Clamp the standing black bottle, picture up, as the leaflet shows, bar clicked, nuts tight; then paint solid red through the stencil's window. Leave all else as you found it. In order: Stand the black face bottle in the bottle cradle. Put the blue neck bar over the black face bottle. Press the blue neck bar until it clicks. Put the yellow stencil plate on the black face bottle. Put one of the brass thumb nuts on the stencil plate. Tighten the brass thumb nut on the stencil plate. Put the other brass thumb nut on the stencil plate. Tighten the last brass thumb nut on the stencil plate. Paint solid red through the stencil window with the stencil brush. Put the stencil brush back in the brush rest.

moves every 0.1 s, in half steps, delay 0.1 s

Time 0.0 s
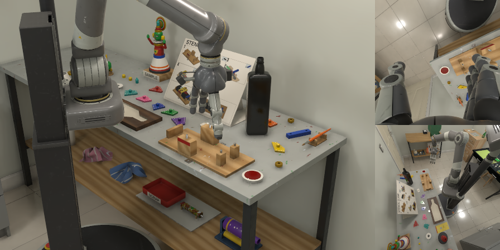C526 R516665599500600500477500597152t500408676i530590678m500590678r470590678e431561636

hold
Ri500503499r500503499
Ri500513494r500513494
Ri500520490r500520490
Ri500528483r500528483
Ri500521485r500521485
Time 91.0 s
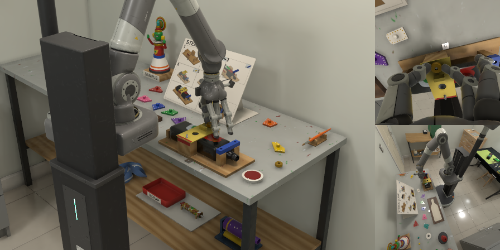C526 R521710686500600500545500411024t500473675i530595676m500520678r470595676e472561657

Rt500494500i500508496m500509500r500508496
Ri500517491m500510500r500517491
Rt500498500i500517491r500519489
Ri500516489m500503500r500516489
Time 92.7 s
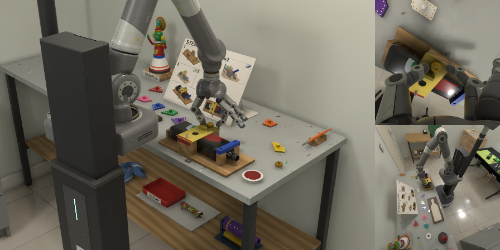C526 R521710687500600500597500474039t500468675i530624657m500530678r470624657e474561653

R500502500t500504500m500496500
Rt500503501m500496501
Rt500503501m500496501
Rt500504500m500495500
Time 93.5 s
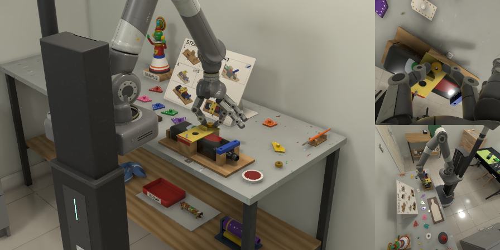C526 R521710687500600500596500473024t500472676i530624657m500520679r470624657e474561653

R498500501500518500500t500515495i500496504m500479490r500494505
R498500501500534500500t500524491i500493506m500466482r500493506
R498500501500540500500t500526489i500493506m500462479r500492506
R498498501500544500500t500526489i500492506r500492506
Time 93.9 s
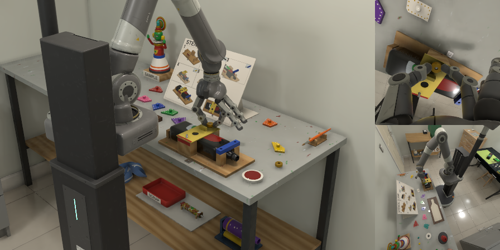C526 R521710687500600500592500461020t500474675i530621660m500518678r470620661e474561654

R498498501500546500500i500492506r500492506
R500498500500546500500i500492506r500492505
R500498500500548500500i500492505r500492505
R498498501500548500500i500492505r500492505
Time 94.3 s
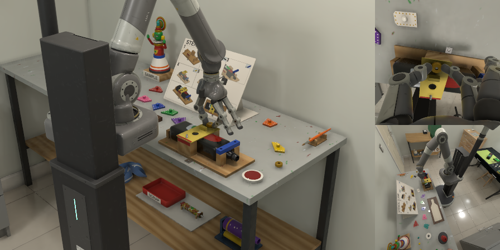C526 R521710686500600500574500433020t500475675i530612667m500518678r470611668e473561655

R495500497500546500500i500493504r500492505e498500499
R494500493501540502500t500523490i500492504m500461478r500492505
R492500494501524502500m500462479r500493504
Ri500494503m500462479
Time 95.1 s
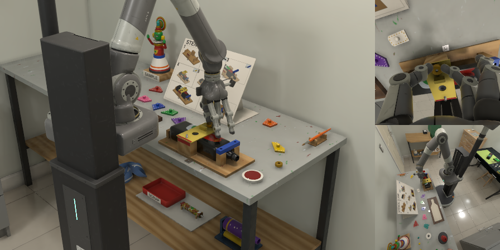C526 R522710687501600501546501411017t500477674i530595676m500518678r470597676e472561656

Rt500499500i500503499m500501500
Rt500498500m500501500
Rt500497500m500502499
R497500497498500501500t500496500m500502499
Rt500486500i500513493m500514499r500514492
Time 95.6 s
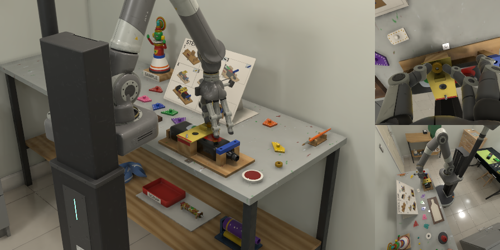C526 R521710687500600501545500411024t500474675i530598675m500522679r470597676e472561656

Rt500482501i500516490m500516500r500517490
Rt500489501i500519487m500512500r500516490
Rt500497501i500514489m500504500r500514490
Ri500511492r500511491
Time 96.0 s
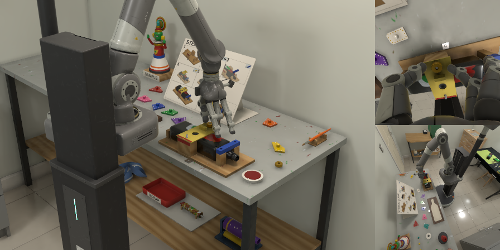C526 R521710686500600500545500411052t500460676i530613666m500536678r470612667e472561656

Rr500508493
Rt500501500i500503498r500504496
R500498500i500501499
R500494500
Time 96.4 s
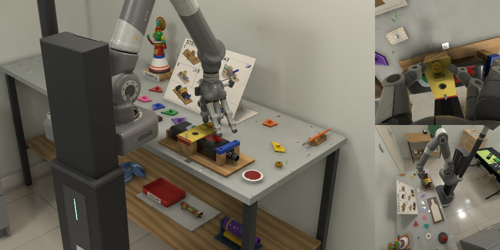C526 R521710686500600500545500411052t500461676i530624657m500537678r470620661e472561656

R500476500
R504460499i500502498
R521460492500498500500i500503497
R542470486500494500500
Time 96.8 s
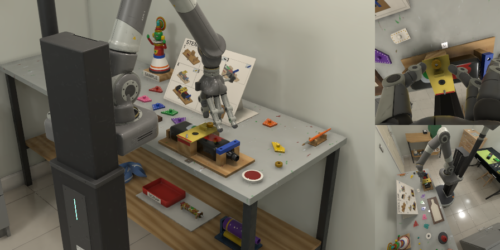C526 R522704686501600500545500411052t500461676i530622659m500536678r470620661e469559653

R569490478501492502500
R590506472501490502500
R597512469500490500500
R599512467500490500500
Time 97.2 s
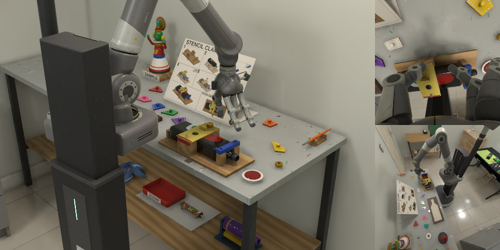C526 R538703681500600500551501414052t500461676i530622659m500536678r470620661e475561653

R598512465499490498500
R599514467499490498500
R597514469499490498500
R599512467499490498500
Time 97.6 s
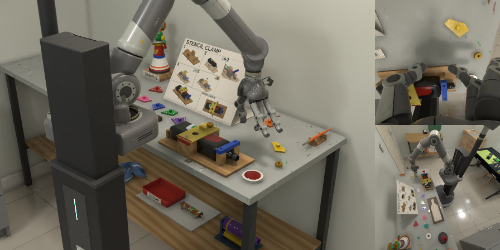C526 R560705674499600500558500418052t500461676i530622659m500536678r470620661e489568655

R599512467499490498500
R597512469499490498500
R595512470501490498500
R589512470501490498500
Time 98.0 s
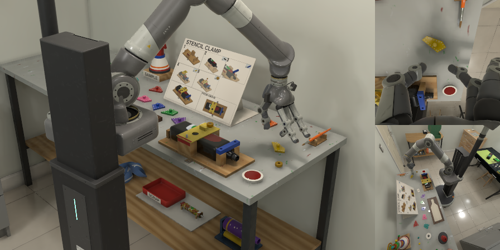C526 R582708666499600500564500423052t500461676i530622659m500536678r470620661e503578654

R574510474500492500500
R553506482499494498500
R527502492
R508500498
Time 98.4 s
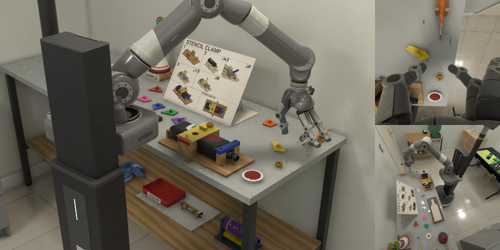C526 R597710661500600500569500427052t500461676i530622659m500536678r470620661e514587652

R500500500
R500500500500500500500
hold
hold
hold
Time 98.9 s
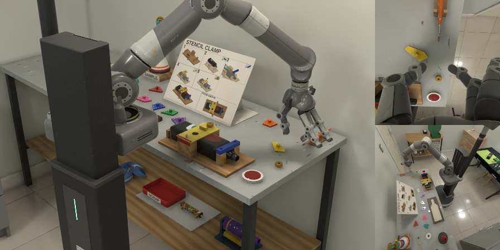C526 R597710661500600500569500427052t500461676i530622659m500536678r470620661e515588651

R499500502
R498500501 B496500501
B483500500
B468500499
B457500499
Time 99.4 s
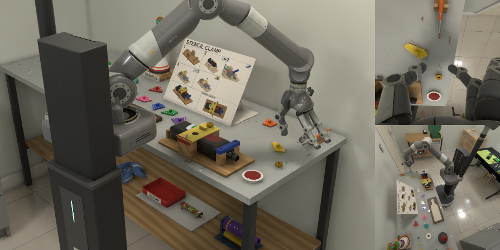C526 R594711658500600500569500427052t500461676i530622659m500536678r470620661e513588649

B454500499
R501500502 B459500499
B472500499
B488500500
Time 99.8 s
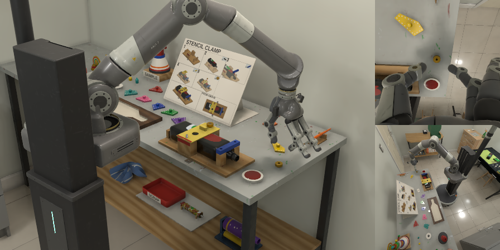C526 R582710643500600500568500427052t500461676i530622659m500536678r470620661e501588634

hold
hold
hold
hold
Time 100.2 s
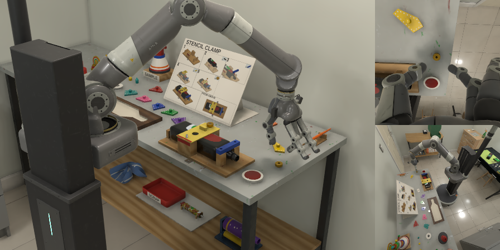C526 R582710642500600500568500427052t500461676i530622659m500536678r470620661e499588632

hold
hold
hold
R501510502
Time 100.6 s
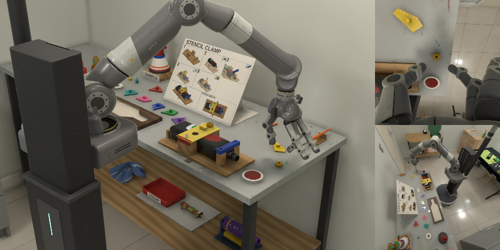C526 R581710642500600500568500427052t500461676i530622659m500536678r470620661e499588632

R499524504
R499534502
R500536500
R500524500
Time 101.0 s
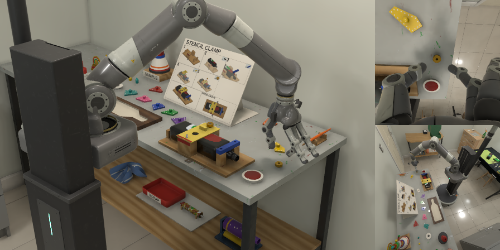C526 R581716642500600500568500427052t500461676i530622659m500536678r470620661e500590633

R500508500
hold
hold
hold
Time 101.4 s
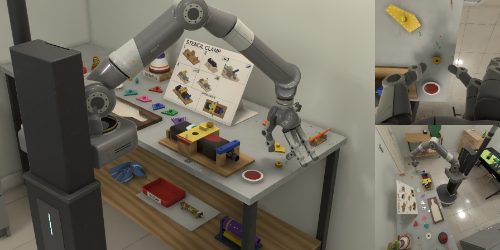C526 R581718642500600500568500427052t500461676i530622659m500536678r470620661e502591633

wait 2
R500514500t500505500i500503498m500495500
R500530500
R500538500t500505500m500495500
R500538500t500503499i500501499m500496499r500504496
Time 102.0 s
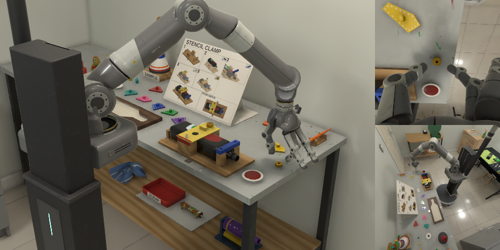C526 R581721642500600500568500427046t500464676i530623658m500533678r470620661e503593633

R500534500t500509498i500495504m500487497r500501499
R500532500t500503499i500500501m500497499r500504496
R500518500t500507499i500496504m500492498r500502498
R500506500t500498501i500503498m500506502r500505496
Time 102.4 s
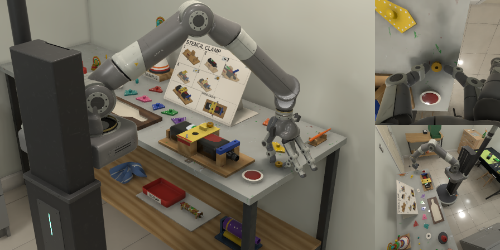C526 R581729642500600500568500427031t500470675i530622659m500524676r470619662e506597634

Rt500496502r500508493
hold
Rt500501501m500497501r500504497
Rt500503501
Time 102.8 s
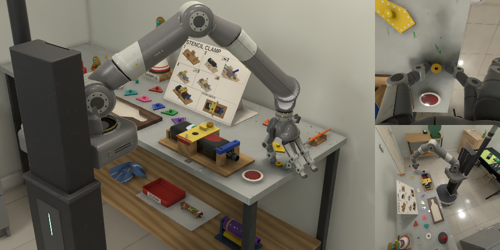C526 R582729642500600500568500427034t500470675i530624658m500528678r470624657e506597634

Rt500504500
Rt500505500m500495500
Rt500505500m500495500
Rt500505500m500495500
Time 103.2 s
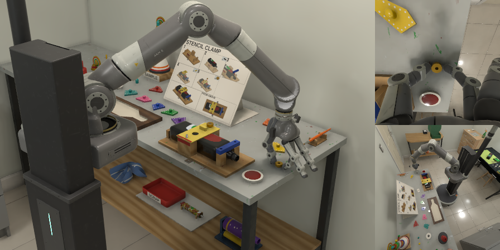C526 R581729642500600500568500427029t500472676i530624658m500525678r470624657e506597634

Rt500505500m500499500
Rt500502499m500496499r500499501
Rt500505498i500498501m500491497r500495504
Rt500508497i500494505m500487495r500493506
R500502500i500491507r500492506
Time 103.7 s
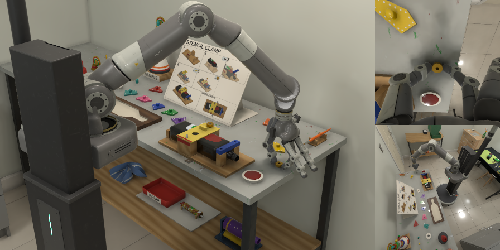C526 R581729642500600500568500427024t500474676i530623659m500522678r470623658e506597634

R499482498i500493506r500492506
R496458501499498498500i500495504m500489497r500492506
R480434510500492500500i500497502m500491497r500492505
R459426518500486500500t500505499m500494499r500492505
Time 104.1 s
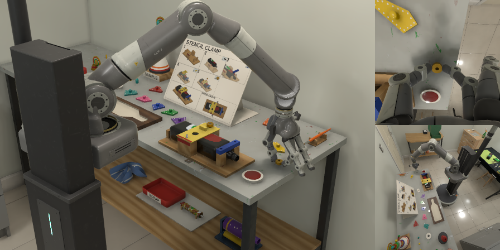C526 R581725642500600500569500427023t500475676i530611668m500521678r470613666e504594633

R438434529500480500500t500504499i500501499m500495498r500492505
R418448534498478501500i500504497m500493498r500493504
R411458537499478502500t500505498i500504497m500492497r500494504
R409464537499476502500t500506498i500503498m500490497r500494503
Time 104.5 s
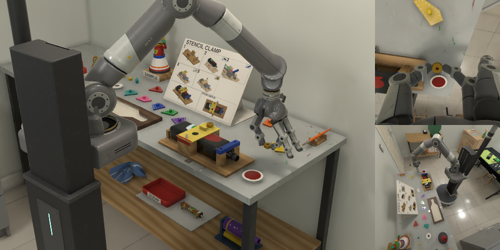C526 R568711648501600500578499438023t500475676i530607671m500522678r470604672e491580634

R406468536499476502500t500507498i500502499m500489496r500494503
R404470535501478502500t500507498m500488496
R403470533501478502500i500501499r500497501
R403472533499478502500r500498501
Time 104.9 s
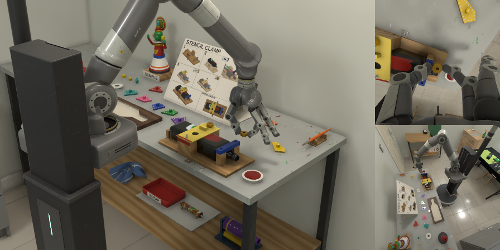C526 R547703656501600500588499452023t500475676i530608670m500521678r470597675e476569633

R403474531499478502500i500499500
R402474527501476502500i500496502
R400474521501476502500i500495503r500499500
R400478515499478502500i500494503
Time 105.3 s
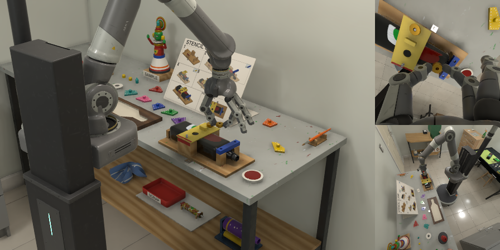C526 R526697663501600500595499469022t500475676i530606671m500521678r470595676e460561630

R403482512499480502500
R412486507499480502500i500496502
R436494502501486502500i500496502
R459502502501492502500
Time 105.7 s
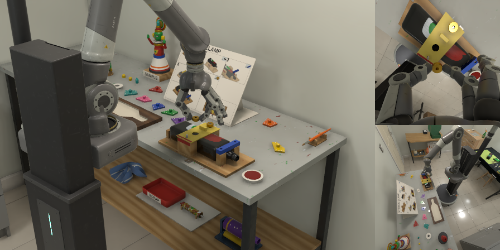C526 R504693665501600500599499485022t500475676i530600674m500521678r470594676e446555624

R482504501
Rt500505499i500498501m500492498
Rt500503499i500501499m500495498r500504499
R500500500501500502500i500505497r500508497
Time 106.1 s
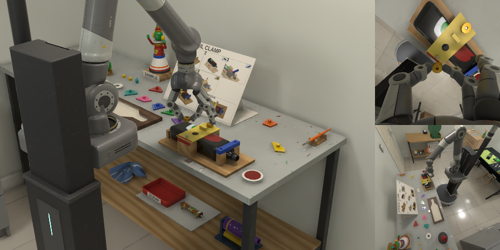C526 R499694665501600500599499489023t500475676i530597676m500521678r470594676e443555623

Ri500507496m500495498r500509496
Ri500507496r500507496
hold
Ri500504498r500503498
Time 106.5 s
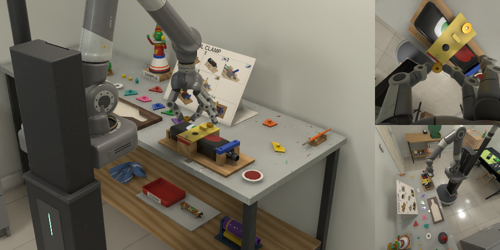C526 R499694665500600500599500489023t500475676i530603672m500522678r470604672e443555623

hold
hold
hold
R502500499
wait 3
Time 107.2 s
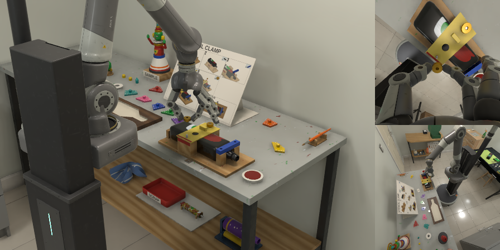C526 R499694665500600500599500489023t500475676i530607670m500522678r470606670e443555623

R498518501
R498536501
R498546501
R498546501t500504499m500493498
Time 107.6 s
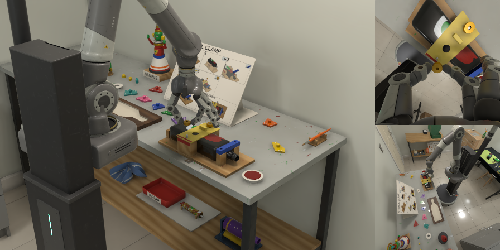C526 R499699665500600500599500489023t500475676i530607670m500522678r470606670e446556625

R498542501t500505499i500497502m500492498r500498501
R500536500i500494503m500491497r500495503
R499530498t500506498i500494503m500490497r500493504
R499522498500502500500t500507498i500494503m500489496r500493504e521508506
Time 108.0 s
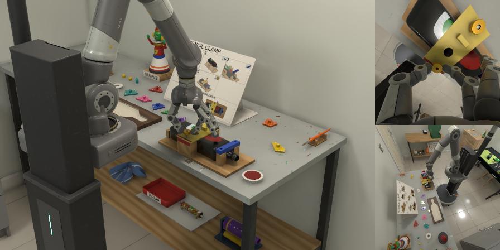C526 R499708666500600500599500489023t500475676i530603672m500521678r470603672e453558630

R500512500499518498500t500506498i500494503m500490497r500494503
R500504500499540498500m500492497
R500504500500560500500i500496502m500491497r500497501
R500504500500572500500t500507498m500490497
